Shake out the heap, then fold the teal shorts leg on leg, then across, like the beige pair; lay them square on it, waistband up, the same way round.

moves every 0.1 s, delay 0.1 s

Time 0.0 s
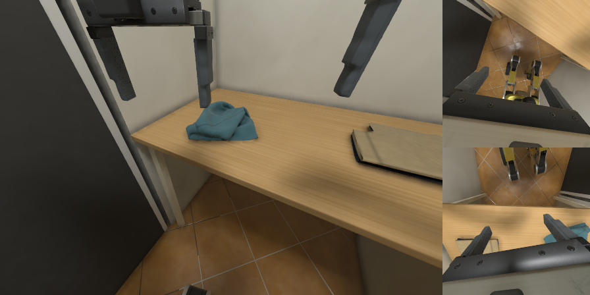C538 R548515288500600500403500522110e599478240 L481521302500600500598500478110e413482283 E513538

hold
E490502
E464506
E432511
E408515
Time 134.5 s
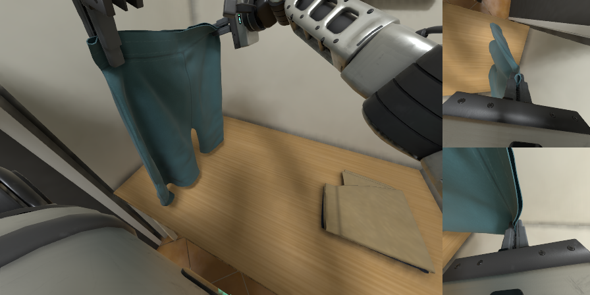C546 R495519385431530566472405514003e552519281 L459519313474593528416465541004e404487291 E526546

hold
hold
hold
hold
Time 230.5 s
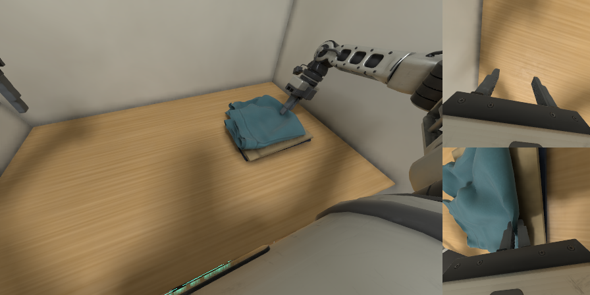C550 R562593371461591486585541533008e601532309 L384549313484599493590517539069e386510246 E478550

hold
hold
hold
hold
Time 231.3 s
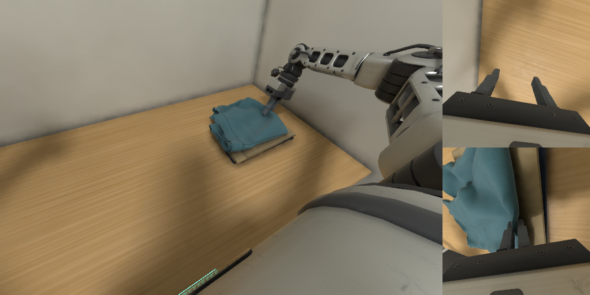C549 R546594376464591482581541542008e591533320 L376549299485599491586517549069e385511233 E471549

R508503501503501493500
R508504501503500493500
hold
R503502500
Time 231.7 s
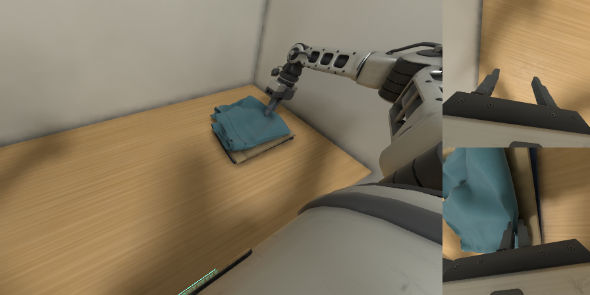C549 R549595377472595485585532543008e592532319 L376549299485599491586517549069e385511233 E471549

hold
hold
hold
hold
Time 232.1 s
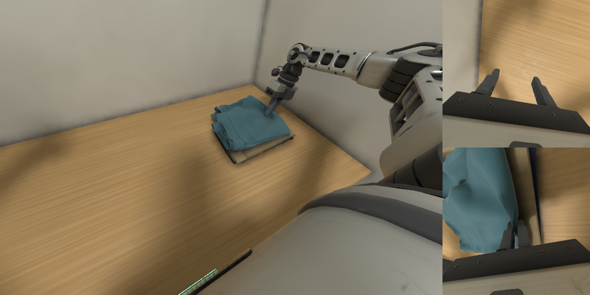C549 R549595377472595486585532543008e593532319 L376549299485599491586517549069e385511233 E471549

R505503502501500497514
R508504503502500495530
R508502504503500494500
R507499504504500494512
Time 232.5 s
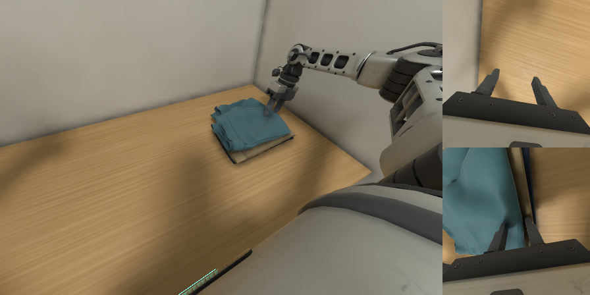C549 R551596377476596487586527543038e592532319 L375549299485598491585517549069e385511233 E471549

R508498505504500494500
R509498505503500494504
R508497504
R507494503
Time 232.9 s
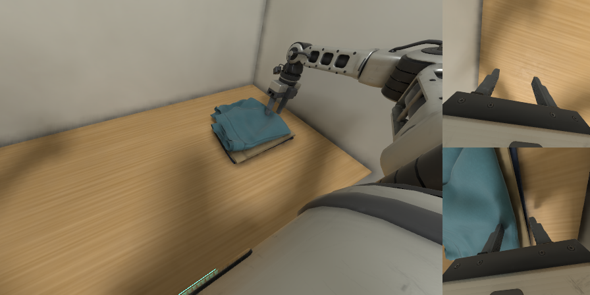C549 R555595379485599492588517544054e593531319 L376549299485599491585517549069e385511233 E471549

R507487503
R506480503
R505472503
R503467502
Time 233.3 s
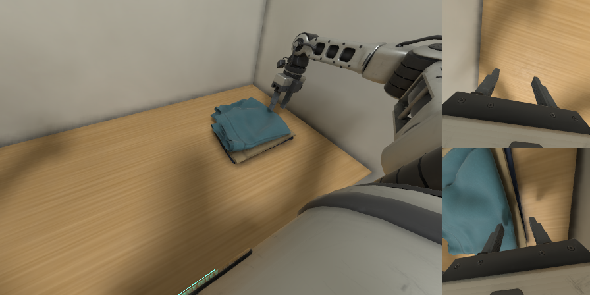C549 R558588381485599492588517544054e593530318 L376549299485598491586517549069e385511233 E471549

R497473502500500499500
R490480502501500498503
R482479503501500497500
R476474503501500497500
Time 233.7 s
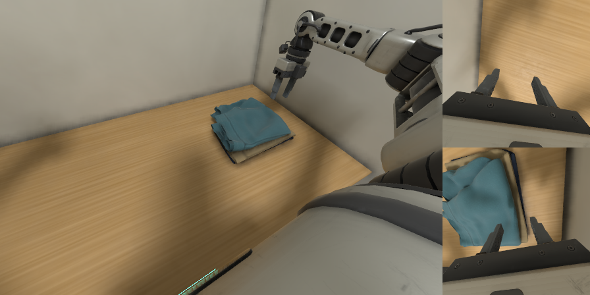C549 R556578382486599493588515544057e592527319 L376549299485598491585517549069e385511233 E471549

R471470503502500496500e483484509 L500500500
R469468502502500496503
R466468502502500496500
R465471502502500495500
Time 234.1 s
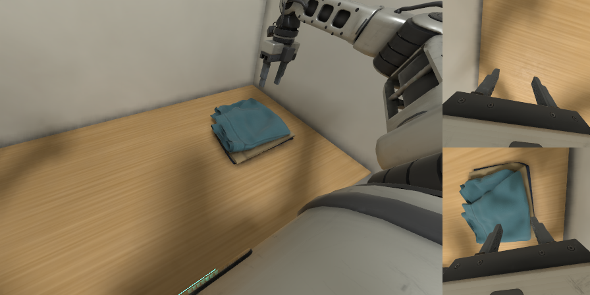C549 R543564383492600496589509545060e585521323 L376550299485598491585517549069e385511233 E471549

R467474501502500495500
R470477500502500496500
R476482500502500497500
R483489500501500498500
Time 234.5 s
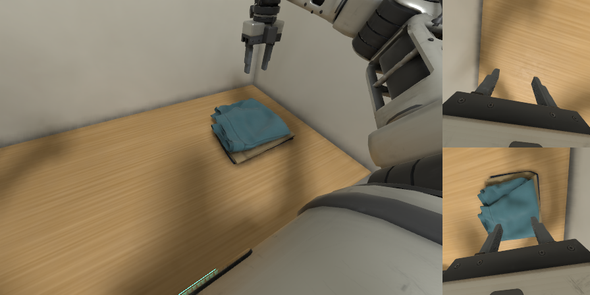C549 R528553383499600499589501545060e573515328 L376550299485598491585517549069e385511233 E471549

R491495500501500499500
R497498500
hold
hold
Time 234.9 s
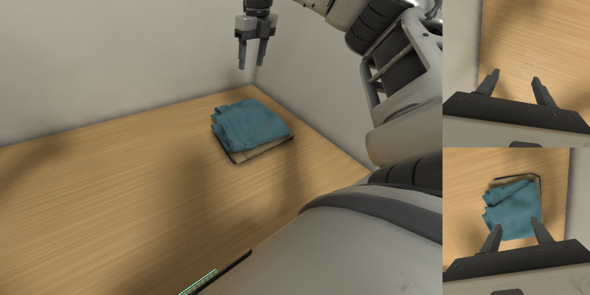C549 R525550383501600500589499545060e569513328 L376550299485598491585517549069e385511233 E471549

R498505498500500500496
R496511494499500500490
R493517491
R491521489500500500491
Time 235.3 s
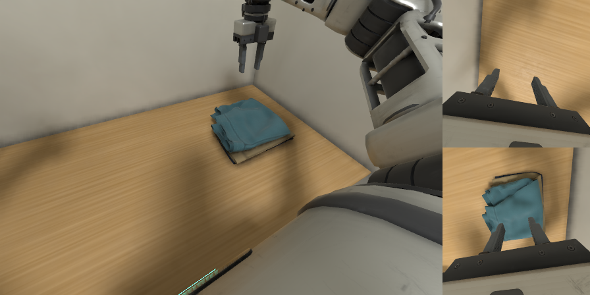C549 R524553381501600500589500545050e569514328 L376550299485599491586517549069e385511233 E471549

R489524486500499500500
R488526485500499501491
R487527484
R487527484500500500492
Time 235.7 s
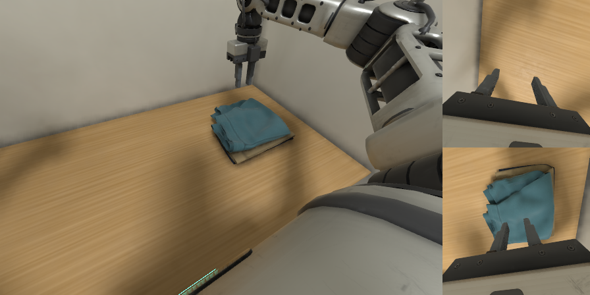C549 R519564375500600500589500546032e572518328 L376550299485599491586517549069e385511233 E471549

R488527484
R488527483499500500494
R487526483
R486526482500500501497e499505501
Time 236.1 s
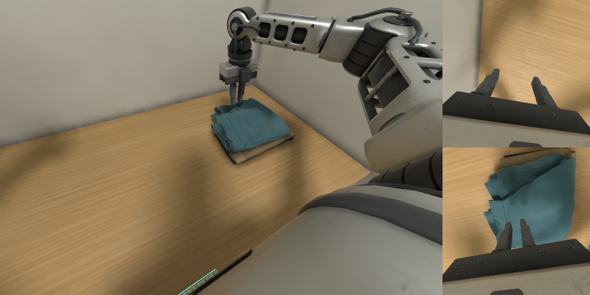C549 R513576368501600499589500546018e573523329 L376550299485599491585517549069e385511233 E471549

R486526481
R487525482
R491525486
R495524491
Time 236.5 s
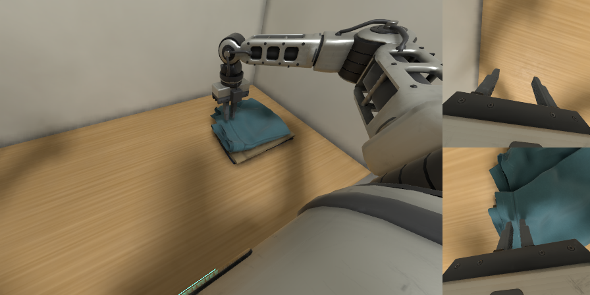C549 R508588360500600500589500546015e572526329 L376550299485599491586517549069e385511233 E471549

R498520495
R500514498
R500508498500500500497
R500504497500500500508
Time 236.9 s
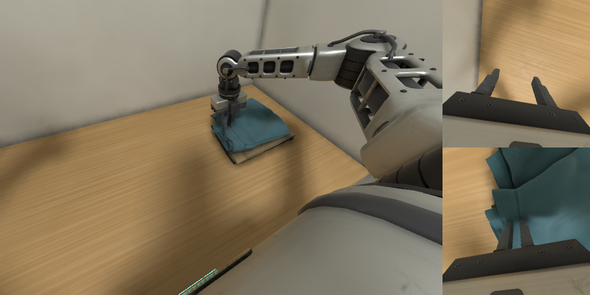C549 R507596358500600500589500546015e572529330 L376550299485599491586517549069e385511233 E471549

R500502495
R500501493
R500500492
R500500492
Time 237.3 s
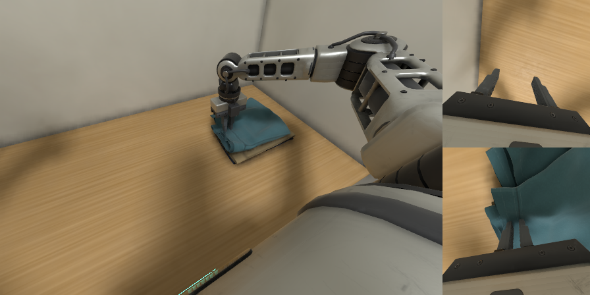C549 R507596356500600500589500546013e573529329 L376550299485599491586517549069e385511233 E471549

R500500492
R499500493
R499500493
R500500493
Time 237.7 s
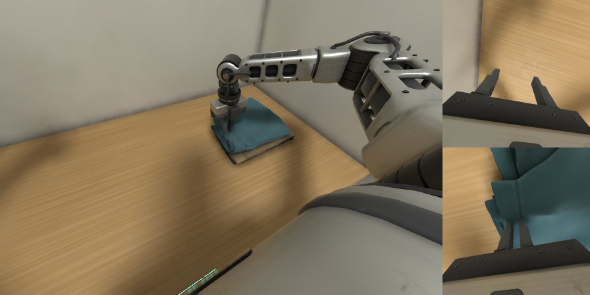C549 R506596352500600500589500546013e574529329 L376550299485599491585517549069e385511233 E471549

R500500494
R500500496
R500500498
hold
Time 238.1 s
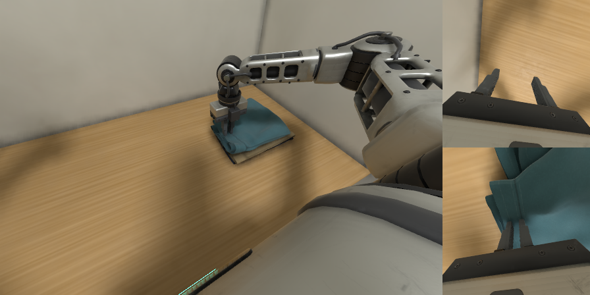C549 R506596350500600500589500546013e574529329 L376550299485599491586517549069e385511233 E471549

hold
hold
R500493500500500500503
R500484500500500500509
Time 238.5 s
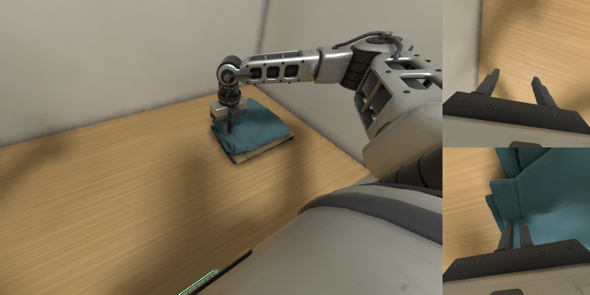C549 R506596350500600500589500546014e574529329 L376550299485598491586517549069e385511233 E471549

R500475500
R500470501500500500521
R504467507
R509467514500500500521
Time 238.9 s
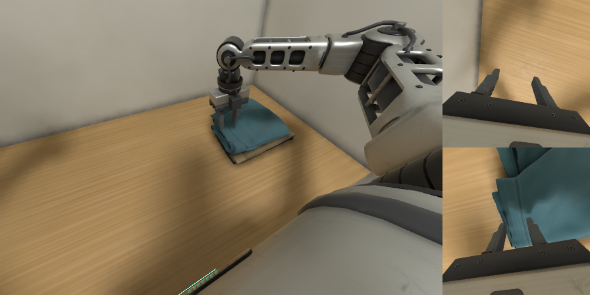C549 R506586350500600500589500546043e575526328 L376550299485598491586517549069e385511233 E471549

R513467521
R516468525500500499519e501487498
R515467526e499485498
R513466524500500500512
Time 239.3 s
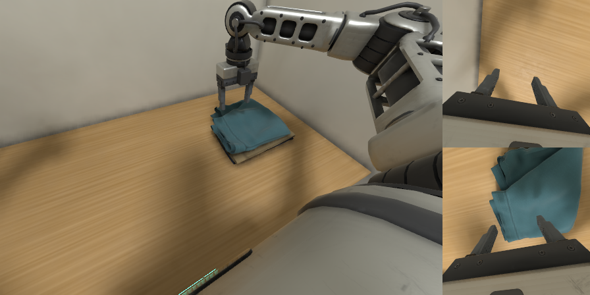C549 R513570360500600500589500546083e576521327 L376550299485598491586517549069e385511233 E471549

R510465522
R508465520500500500510
R506467517
R504470515500500499505
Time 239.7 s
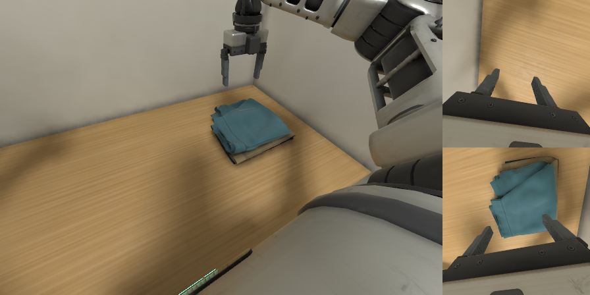C549 R517556369500600499589501546105e574515327 L376549299485598491585517549069e385511233 E471549

R503476512
R502484508
R501492504501500500500
hold
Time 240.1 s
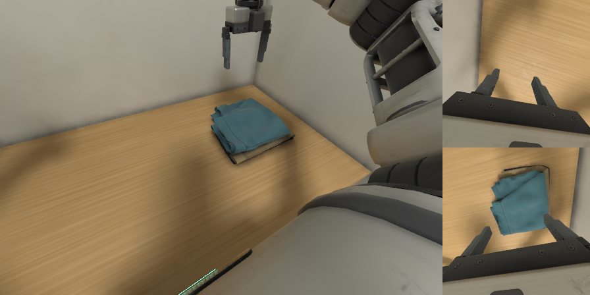C549 R518545374500600499589500546110e569511328 L376549299485598491586517549069e385511233 E471549

R500500500
hold
hold
hold
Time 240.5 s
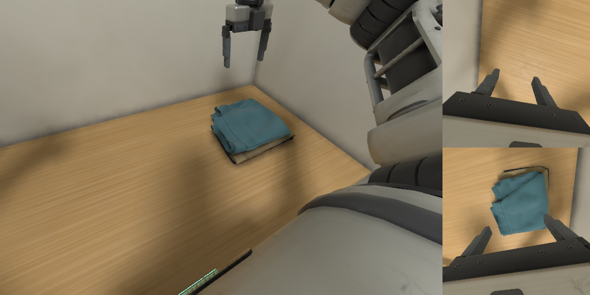C549 R518544374500600500589500546110e569511328 L376549299485598491586517549069e385511233 E471549

hold
hold
hold
hold
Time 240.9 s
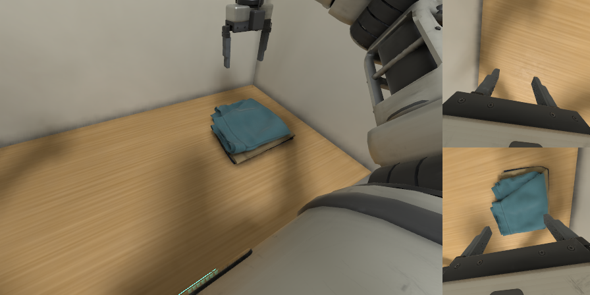C549 R518545374500600500589500546110e569511328 L376549299485599491586517549069e385511233 E471549

hold
hold
hold
hold
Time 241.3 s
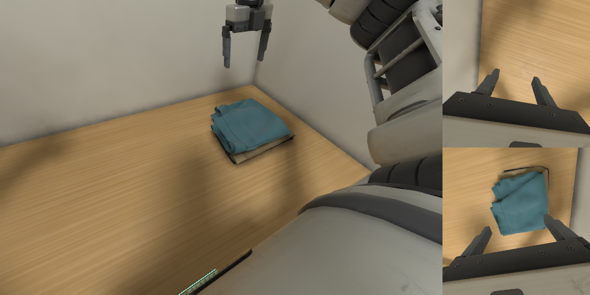C549 R518545374500600500589500546110e569511328 L376549299485599491586517549069e385511233 E471549

hold
hold
hold
hold
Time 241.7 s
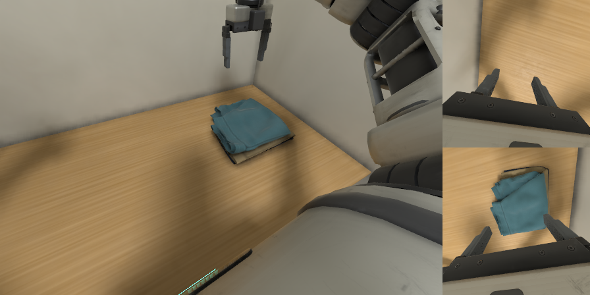C549 R518545374500600500589500546110e569511328 L376549299485599491586517549069e385511233 E471549

done
